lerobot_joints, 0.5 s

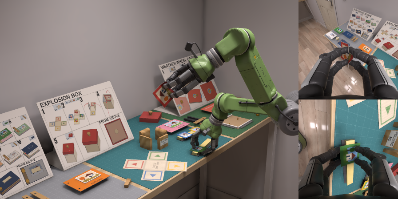R joints -13 -27 59 66 15 -93 60, 526 -151 24, 40 -14 -91, 86 -28 42, 31, tips 18 -24 146, 18 24 146, -18 24 146, -18 -24 146. L joints 17 -12 85 78 42 -119 128, 585 337 441, 80 19 -57, 23 -97 -1, 0, tips 19 6 146, 18 -6 145, -18 -6 145, -18 6 146. Torso joints 729. Base. Camera 385 1590 833, 20 -93 -32, -98 -20 -1
{"right_j1.pos": -13.1, "right_j2.pos": -26.6, "right_j3.pos": 59.4, "right_j4.pos": 66.2, "right_j5.pos": 14.5, "right_j6.pos": -92.9, "right_j7.pos": 59.5, "right_grip.pos": 25, "right_thumb_x.pos": 18.4, "right_thumb_y.pos": -23.7, "right_thumb_z.pos": 146.2, "right_index_x.pos": 18.4, "right_index_y.pos": 23.8, "right_index_z.pos": 146.3, "right_middle_x.pos": -18.4, "right_middle_y.pos": 23.8, "right_middle_z.pos": 146.3, "right_ring_x.pos": -18.4, "right_ring_y.pos": -23.7, "right_ring_z.pos": 146.3, "left_j1.pos": 16.5, "left_j2.pos": -11.5, "left_j3.pos": 85.1, "left_j4.pos": 77.6, "left_j5.pos": 42.4, "left_j6.pos": -118.6, "left_j7.pos": 128.4, "left_grip.pos": 0, "left_thumb_x.pos": 18.7, "left_thumb_y.pos": 5.9, "left_thumb_z.pos": 146.1, "left_index_x.pos": 18.4, "left_index_y.pos": -5.7, "left_index_z.pos": 145.3, "left_middle_x.pos": -18.4, "left_middle_y.pos": -5.6, "left_middle_z.pos": 145.2, "left_ring_x.pos": -18.4, "left_ring_y.pos": 6.3, "left_ring_z.pos": 145.6, "t1.pos": 729.4, "forward.pos": 0.0, "left.pos": 0.0, "turn_left.pos": 0.0}

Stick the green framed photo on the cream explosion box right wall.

{"right_j1.pos": -13.1, "right_j2.pos": -26.5, "right_j3.pos": 59.3, "right_j4.pos": 66.1, "right_j5.pos": 14.5, "right_j6.pos": -92.9, "right_j7.pos": 59.5, "right_grip.pos": 25, "right_thumb_x.pos": 18.4, "right_thumb_y.pos": -23.9, "right_thumb_z.pos": 146.2, "right_index_x.pos": 18.4, "right_index_y.pos": 24.1, "right_index_z.pos": 146.4, "right_middle_x.pos": -18.4, "right_middle_y.pos": 24.1, "right_middle_z.pos": 146.4, "right_ring_x.pos": -18.4, "right_ring_y.pos": -24.1, "right_ring_z.pos": 146.4, "left_j1.pos": 16.5, "left_j2.pos": -11.5, "left_j3.pos": 85.1, "left_j4.pos": 77.7, "left_j5.pos": 42.4, "left_j6.pos": -118.5, "left_j7.pos": 128.3, "left_grip.pos": 0, "left_thumb_x.pos": 17.7, "left_thumb_y.pos": -9.1, "left_thumb_z.pos": 138.1, "left_index_x.pos": 18.4, "left_index_y.pos": 11.2, "left_index_z.pos": 136.4, "left_middle_x.pos": -17.4, "left_middle_y.pos": 9.4, "left_middle_z.pos": 138.2, "left_ring_x.pos": -17.4, "left_ring_y.pos": -8.7, "left_ring_z.pos": 138.6, "t1.pos": 729.4, "forward.pos": 0.0, "left.pos": 0.0, "turn_left.pos": 0.0}
